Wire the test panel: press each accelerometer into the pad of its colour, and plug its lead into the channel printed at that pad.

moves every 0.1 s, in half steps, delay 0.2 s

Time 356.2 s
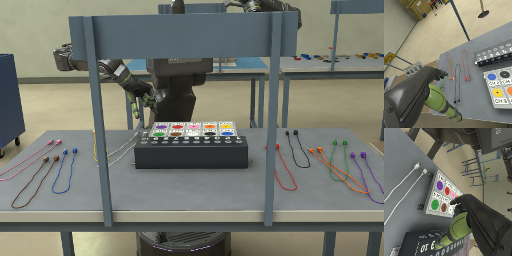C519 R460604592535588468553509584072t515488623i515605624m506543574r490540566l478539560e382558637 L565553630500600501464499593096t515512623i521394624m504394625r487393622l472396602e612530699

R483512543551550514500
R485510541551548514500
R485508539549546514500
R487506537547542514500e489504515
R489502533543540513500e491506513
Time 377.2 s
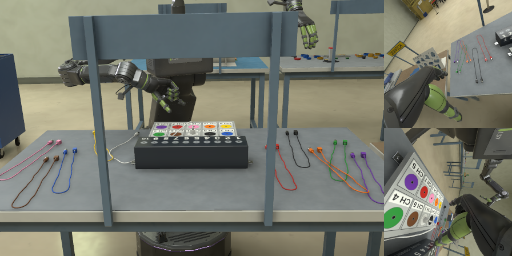C519 R487601606569564465545500589068t515491624i515604624m507544574r490540566l479539559e384574640 L612553660500600501464499593096t515512623i521394624m504394625r487393622l472396602e619543747

R492498505506504502500t500511501i500489501
R481498509514512505500
R467498514521520508500t500512500i500485495
R454498519529526512500t500509496i500486488
R446498522537530515500t500511490i501486483
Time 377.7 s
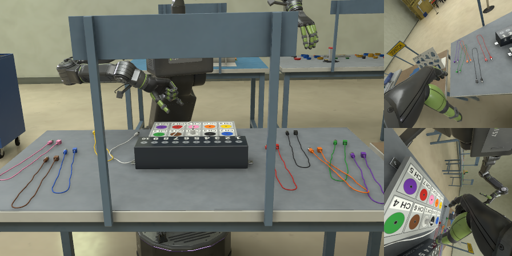C519 R484601607565568466550495586056t515498624i515595625m507544574r490540566l479539559e382572641 L613553660500600501464499593096t515512623i521394624m504394625r487393622l472396602e619543747

R444498524541532515500t501513484i501489488
R444498522541534517500t500509486i501490494
R444500522539534517500t501511491i501490499
R444502522539534517500t501510497i501495500
R446504520541532515500t501510499i500496500
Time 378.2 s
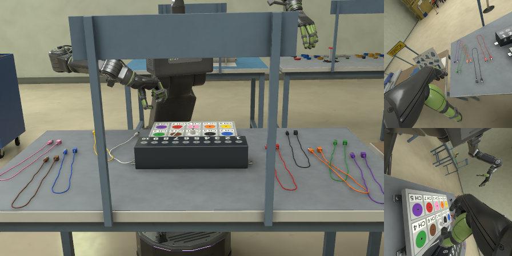C519 R469602613545586477575478562028t516516609i516573608m507544574r490540566l479539559e373561650 L612553660500600501464499593096t515512623i521394624m504394625r487393622l472396602e619543746

R448508518541532515500t500500499i501496499r500500499
R453514516539534517500t500499500i500498500r500501500
R457524515539534517500t500499500
R461532513541534517500t501503500
R465538509541532517500t500502499i500497499
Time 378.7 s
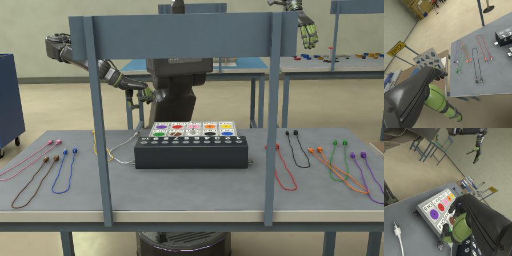C519 R455605619528596500593473525017t517523607i517567608m507544574r490540566l479539559e367549658 L612553660500600501464499593096t515512623i521394624m504394625r487393622l472396602e619543746

R469544508539532517500t500507498i501493497m500500498r500500497l500501498
R471552508539534517500t500501500i500501500m500500501r500499500l500500501
R475556506539534517500r500500501l500500501
R478554504539532515500t500498501
R480548504535528515500
